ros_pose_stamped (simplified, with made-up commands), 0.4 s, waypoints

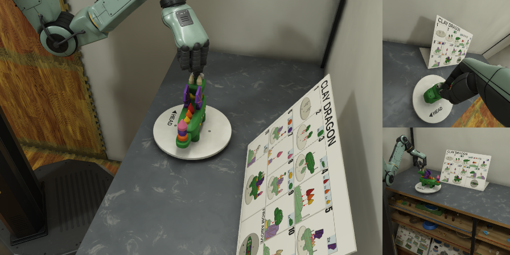R 518 -263 186, 0 0 -100, 12 -99 0, 0, tips 20 46 148, 22 67 150, 8 53 89, -13 48 79. Base. Camera 251 -992 715, 24 68 -69, 94 -34 -1
pose: {position: {x: 0.5176, y: -0.2628, z: 0.1856}, orientation: {x: 0.998, y: 0.059, z: 0.000, w: 0.001}}
gripper: {position: 0.0000}
thumb: {thumb_x: 0.0195, thumb_y: 0.0460, thumb_z: 0.1482}
index: {index_x: 0.0221, index_y: 0.0668, index_z: 0.1499}
middle: {middle_x: 0.0077, middle_y: 0.0526, middle_z: 0.0893}
ring: {ring_x: -0.0134, ring_y: 0.0483, ring_z: 0.0793}
base: {forward: 0.0000, left: 0.0000, turn_left: 0.000}

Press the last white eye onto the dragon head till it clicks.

pose: {position: {x: 0.5179, y: -0.2626, z: 0.1834}, orientation: {x: 0.991, y: 0.137, z: 0.001, w: 0.002}}
gripper: {position: 0.0005}
thumb: {thumb_x: 0.0195, thumb_y: 0.0440, thumb_z: 0.1492}
index: {index_x: 0.0221, index_y: 0.0671, index_z: 0.1499}
middle: {middle_x: 0.0077, middle_y: 0.0528, middle_z: 0.0900}
ring: {ring_x: -0.0134, ring_y: 0.0483, ring_z: 0.0794}
base: {forward: 0.0000, left: 0.0001, turn_left: 0.000}
